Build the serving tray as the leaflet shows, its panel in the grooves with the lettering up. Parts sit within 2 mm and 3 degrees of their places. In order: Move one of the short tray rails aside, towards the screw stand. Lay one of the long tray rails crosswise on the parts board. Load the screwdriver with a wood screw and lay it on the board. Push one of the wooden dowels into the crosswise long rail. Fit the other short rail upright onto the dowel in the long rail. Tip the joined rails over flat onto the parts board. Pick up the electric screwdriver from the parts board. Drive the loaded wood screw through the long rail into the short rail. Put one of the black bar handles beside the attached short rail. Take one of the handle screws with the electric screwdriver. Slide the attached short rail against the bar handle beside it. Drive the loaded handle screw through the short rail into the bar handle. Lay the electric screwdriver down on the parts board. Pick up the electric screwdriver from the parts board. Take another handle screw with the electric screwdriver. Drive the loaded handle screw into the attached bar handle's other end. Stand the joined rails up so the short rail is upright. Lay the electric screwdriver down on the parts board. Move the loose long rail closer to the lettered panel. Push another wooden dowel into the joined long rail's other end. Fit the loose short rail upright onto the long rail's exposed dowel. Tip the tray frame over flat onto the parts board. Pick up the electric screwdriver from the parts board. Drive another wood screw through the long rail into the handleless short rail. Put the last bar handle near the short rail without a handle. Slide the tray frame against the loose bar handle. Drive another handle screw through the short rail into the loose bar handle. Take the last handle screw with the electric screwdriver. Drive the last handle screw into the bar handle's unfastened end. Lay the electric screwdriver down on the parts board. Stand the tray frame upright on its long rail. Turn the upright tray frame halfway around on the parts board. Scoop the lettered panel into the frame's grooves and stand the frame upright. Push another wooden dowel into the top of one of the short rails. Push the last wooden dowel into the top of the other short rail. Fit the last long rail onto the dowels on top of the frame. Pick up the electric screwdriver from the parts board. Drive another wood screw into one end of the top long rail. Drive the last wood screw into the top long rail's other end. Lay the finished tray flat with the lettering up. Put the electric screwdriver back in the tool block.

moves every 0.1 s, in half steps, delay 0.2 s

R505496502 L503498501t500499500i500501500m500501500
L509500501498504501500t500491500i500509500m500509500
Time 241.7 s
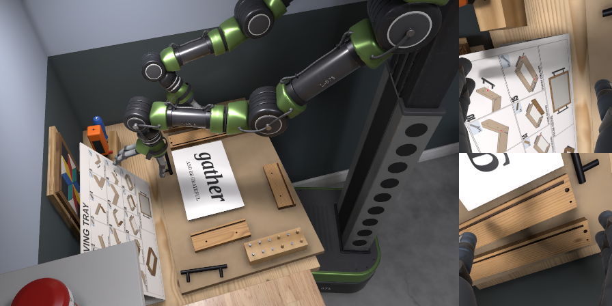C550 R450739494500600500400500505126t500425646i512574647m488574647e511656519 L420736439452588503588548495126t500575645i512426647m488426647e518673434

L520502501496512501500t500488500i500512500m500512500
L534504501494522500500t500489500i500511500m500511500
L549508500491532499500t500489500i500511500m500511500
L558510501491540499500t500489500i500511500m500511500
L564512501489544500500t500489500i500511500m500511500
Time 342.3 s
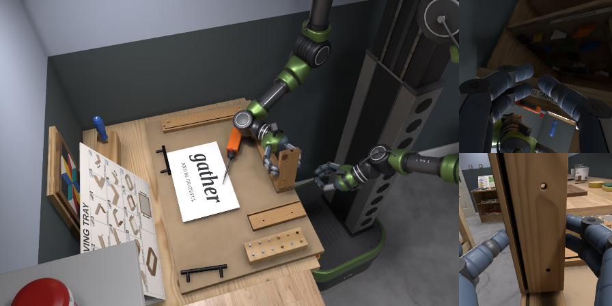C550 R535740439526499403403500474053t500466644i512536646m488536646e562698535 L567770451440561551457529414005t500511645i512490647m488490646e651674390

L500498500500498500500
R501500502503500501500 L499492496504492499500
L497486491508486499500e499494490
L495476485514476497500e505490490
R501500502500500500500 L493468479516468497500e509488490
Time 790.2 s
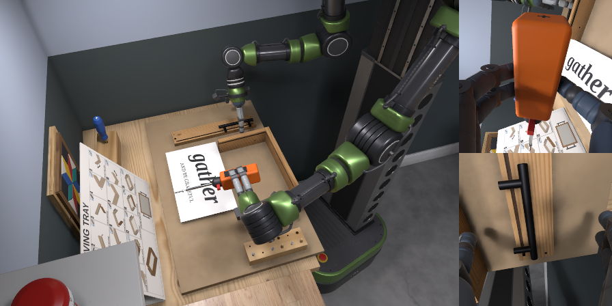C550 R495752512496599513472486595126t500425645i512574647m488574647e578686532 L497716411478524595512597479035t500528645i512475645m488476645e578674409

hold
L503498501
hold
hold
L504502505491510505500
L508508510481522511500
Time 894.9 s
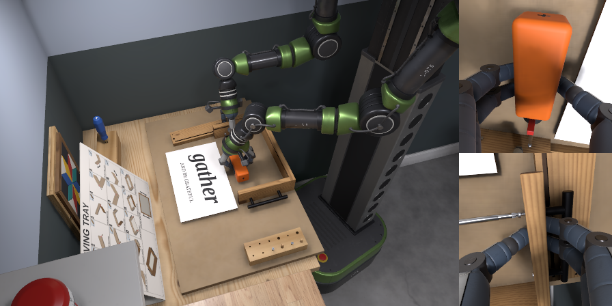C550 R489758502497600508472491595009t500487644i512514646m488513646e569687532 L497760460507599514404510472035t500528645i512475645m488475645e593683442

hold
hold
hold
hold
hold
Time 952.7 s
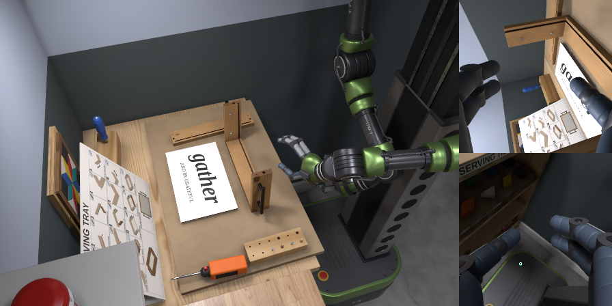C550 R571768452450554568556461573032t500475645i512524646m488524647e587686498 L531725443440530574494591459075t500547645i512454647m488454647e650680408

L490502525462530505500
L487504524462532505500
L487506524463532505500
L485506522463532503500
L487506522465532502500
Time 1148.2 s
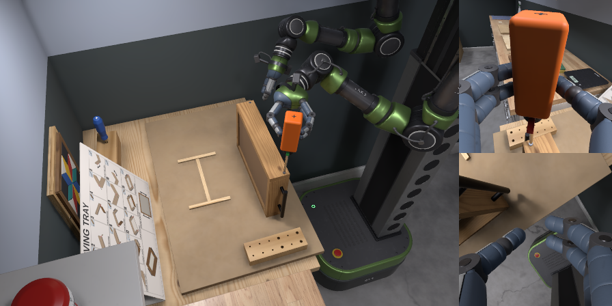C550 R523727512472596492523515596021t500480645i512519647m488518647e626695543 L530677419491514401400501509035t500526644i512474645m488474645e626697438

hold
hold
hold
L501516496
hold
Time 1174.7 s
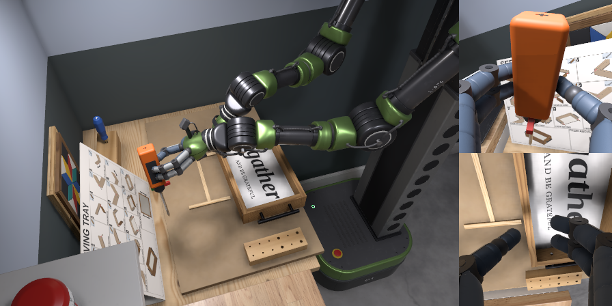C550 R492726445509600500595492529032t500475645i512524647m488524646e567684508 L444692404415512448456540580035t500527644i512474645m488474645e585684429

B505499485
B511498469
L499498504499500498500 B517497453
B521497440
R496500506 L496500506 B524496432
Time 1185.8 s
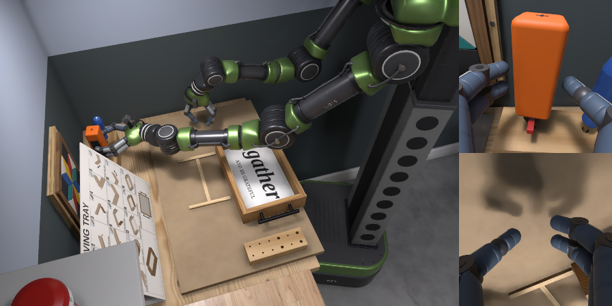C550 R464756508508600496599492489032t500475645i512524647m488524646e558714536 L385732462403515480481502598057t500538645i512464646m488464647e527703448

L566486513
L563486511
L552488509
L532492508
L517494505
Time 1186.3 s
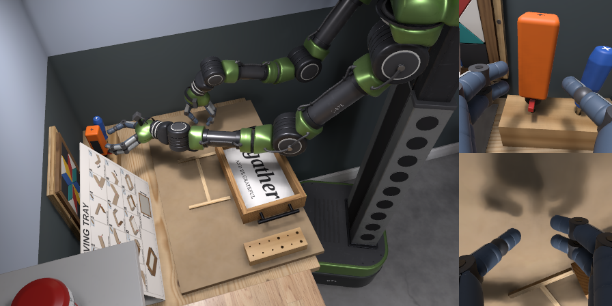C550 R464756508508600496599492489032t500475645i512524647m488524646e558714536 L396730464403515480481502598057t500538645i512463646m488464647e540713448

hold
hold
hold
hold
hold
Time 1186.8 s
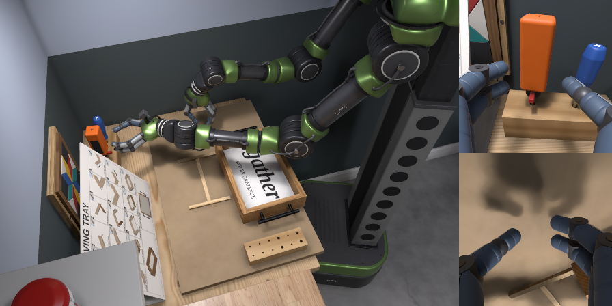C550 R464756508508600496599492489032t500475645i512524647m488524646e558714536 L398730465403515480481502598057t500538645i512463646m488464647e542714448

hold
L502500499
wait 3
L519480506t500504500i500496500m500495500
L539464509t500506500i500494500m500493500
L562440514m500494500
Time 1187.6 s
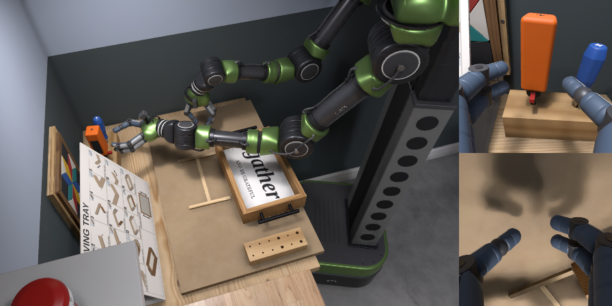C550 R464756508508600496599492489032t500475645i512524647m488524646e558714536 L398730465403515480480503598059t500538645i512463646m488463647e542714448

L579424514
L586416516
L586418516
L571432515
L555448510
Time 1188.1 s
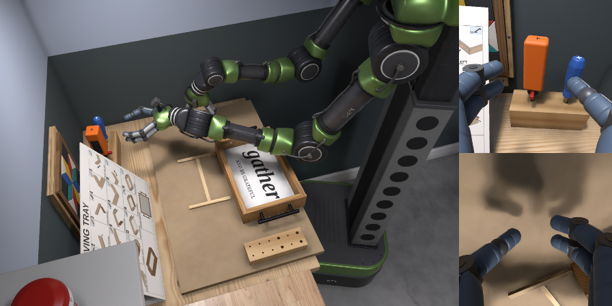C550 R464756508508600496599492489032t500475645i512524647m488524646e558714536 L413716468403515481481502598069t500544645i512458646m488457647e555721447

L532468508
hold
hold
hold
hold
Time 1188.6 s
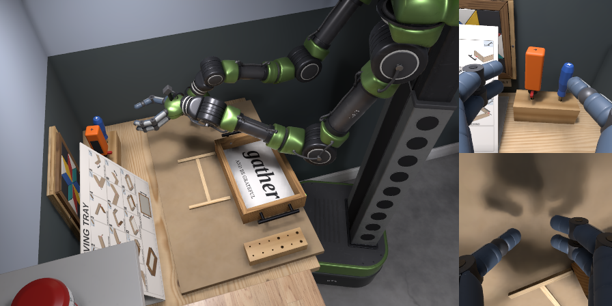C550 R464756508508600496599492489032t500475645i512524647m488524646e558714536 L420709469403515480481502598069t500544645i512458646m488457647e560722447

hold
hold
hold
hold
hold
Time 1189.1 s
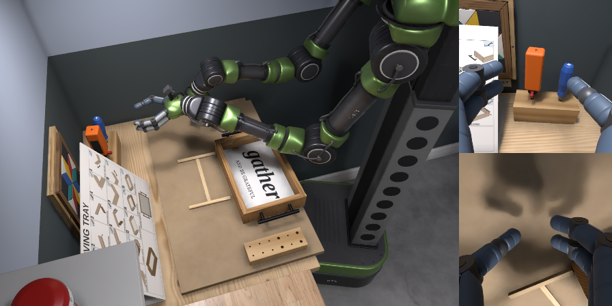C550 R464756508508600496599492489032t500475645i512524647m488524646e558714536 L420709469403515480481502598069t500544645i512458646m488457647e560722447

hold
hold
hold
hold
hold
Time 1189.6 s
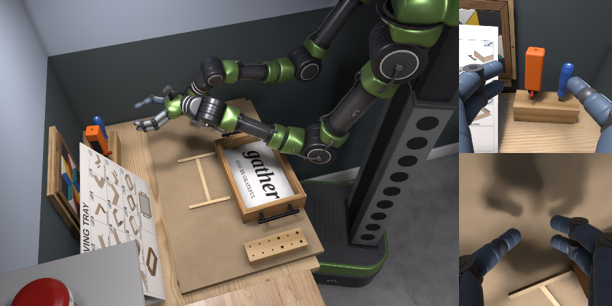C550 R464756508508600496599492489032t500475645i512524647m488524646e558714536 L420709469403515480481502598069t500544645i512458646m488457647e560722447

done
